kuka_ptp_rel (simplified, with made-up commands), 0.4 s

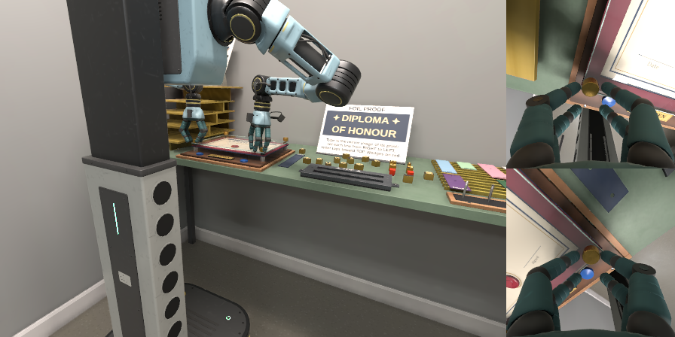R joints 43 47 -70 123 -120 91 24, 338 -129 871, -6 6 -100, -71 -71 0, 28, tips 19 -22 131, 19 22 131, -19 22 131, -19 -22 131. L joints 64 57 -92 125 -111 79 -2, 333 173 871, -8 -3 -100, 31 -95 0, 27, tips 19 22 131, 19 -22 131, -19 -21 131, -19 21 131. Torso joints 750. Base. Camera -515 -559 1074, 85 45 -29, 47 -88 2

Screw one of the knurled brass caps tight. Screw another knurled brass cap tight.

R: PTP_REL {A1 5.53, A2 1.02, A3 -5.93, A4 0.03, A5 1.81, A6 0.38, A7 -41.63}
R: GRIP(28.3)
L: PTP_REL {A1 -3.53, A2 -0.02, A3 3.82, A4 0.17, A5 -3.37, A6 -1.36, A7 47.63}
L: GRIP(27.6)
